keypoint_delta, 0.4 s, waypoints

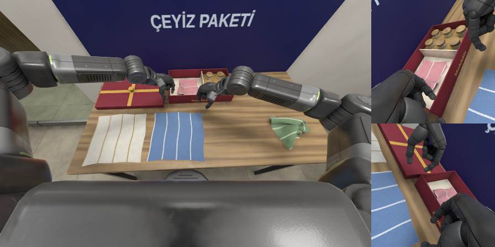R 86 476 381, -7 100 -5, -62 -1 79, 22, tips 15 22 124, 15 72 126, 6 44 74, -10 40 66, -21 39 60. L -85 477 438, 9 99 -5, -60 1 -80, 22, tips 15 -21 124, 15 -72 125, 6 -43 74, -10 -40 66, -21 -39 59. Base. Head 0 60. Camera 616, 0 87 49, 100 0 0

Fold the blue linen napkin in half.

R437533359524500530508500494t500500500i500500500m500500500r500500500l500500500 L527532479469500525494501493t500500500i500500500m500500500r500500500l500500500 B500500500
